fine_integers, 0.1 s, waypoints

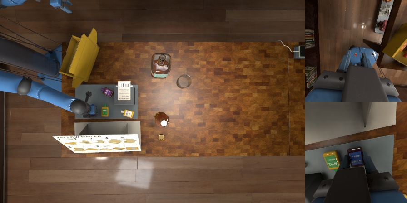R 481 -389 32, 0 -15 -99, -100 -2 0, 43. L 359 219 122, 20 -1 -98, 0 -100 1, 35. Base. Camera 845 -337 1175, 1 2 -100, 100 2 1
48112,-38853,3160,21642,-21237,1604,4299,35929,21910,12194,31194,-19,3174,3516,0,0,0

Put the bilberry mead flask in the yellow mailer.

47878,-38859,10579,21651,-21247,1659,3320,35963,21927,12222,31173,-206,3218,3516,-11,4,0
